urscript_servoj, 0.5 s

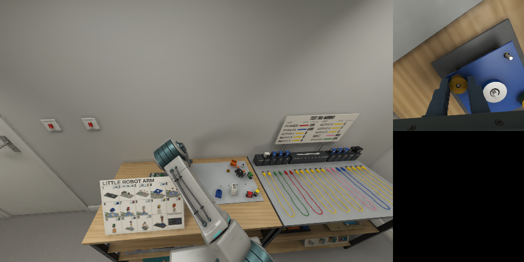R joints -35 65 -31 79 39 47 113, 641 176 69, 0 -1 -100, -86 51 0, 24. Torso joints 589. Base. Camera 11 140 858, 81 -10 -57, -12 -99 0
servoj([-0.6167, 1.1375, -0.5373, 1.3707, 0.6771, 0.8197, 1.9744])
rq_move(199)
set_torso([0.589])
set_base([0.000, 0.000, 0.0000])

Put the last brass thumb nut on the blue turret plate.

servoj([-0.6183, 1.1331, -0.5403, 1.3743, 0.6778, 0.8190, 1.9826])
rq_move(164)
set_base([0.000, 0.000, -0.0001])
